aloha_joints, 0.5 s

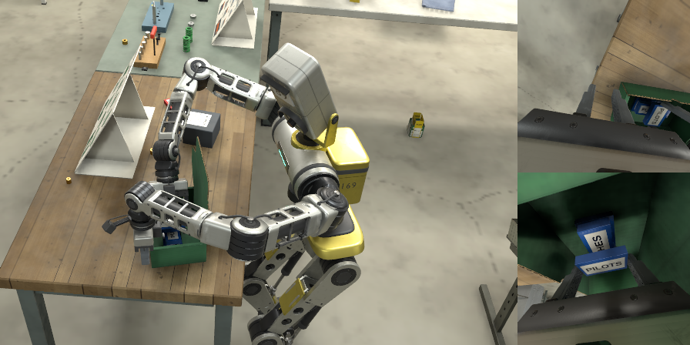R joints 109 28 -119 101 -58 39 145, 435 4 920, 0 53 -85, -100 0 0, 80. L joints 109 33 -107 79 -73 87 40, 521 183 984, 0 0 -100, -5 -100 0, 30. Torso joints 370. Base. Camera 547 1280 2199, -21 -73 -65, -97 22 7
[1.905, 0.571, -1.871, 1.378, -1.272, 1.514, 0.707, 0.27, 1.900, 0.484, -2.080, 1.769, -1.004, 0.685, 2.529, 0.72, 0.370, 0.000, 0.000, 0.000]

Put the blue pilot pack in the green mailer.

[1.905, 0.571, -1.871, 1.377, -1.272, 1.515, 0.707, 0.27, 1.881, 0.480, -2.094, 1.766, -1.018, 0.664, 2.526, 0.82, 0.370, 0.000, 0.000, 0.000]
